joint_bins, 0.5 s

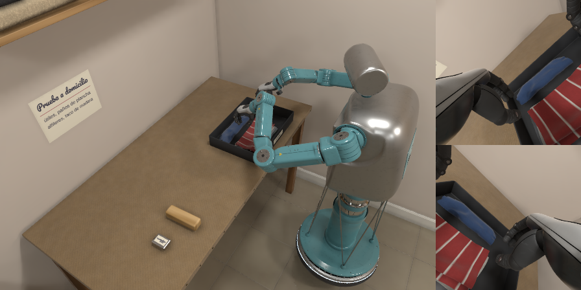R joints 75 27 -60 103 35 -93 58, 583 -111 977, 7 0 -100, 100 0 7, 29, tips 15 25 124, 21 69 125, 4 69 126. L joints 72 23 -55 102 31 -96 56, 584 97 977, 7 0 -100, -100 0 -7, 30, tips 15 -24 125, 21 -69 126, 4 -69 126. Torso joints 268. Base. Camera -50 1203 2006, 43 -59 -68, -84 -55 -6

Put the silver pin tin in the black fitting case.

128 127 128 128 128 128 128 78 128 128 128 128 128 128 128 128 128 128 129 128 128 128 128 128 80 128 128 128 128 128 128 128 128 128 128 129 154 128
